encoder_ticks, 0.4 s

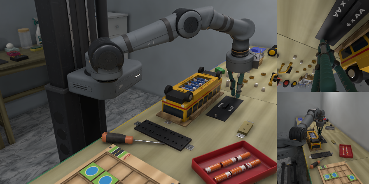R joints 47 -92 64 43 -10 70 50, 546 317 28, 7 26 -96, -47 -84 -26, 12. Torso joints 658. Base. Camera 609 -688 461, -44 79 -42, 87 49 0
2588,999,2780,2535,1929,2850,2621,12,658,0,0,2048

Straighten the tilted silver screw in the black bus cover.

2890,799,2845,2511,2242,2698,2236,10,661,0,0,2048
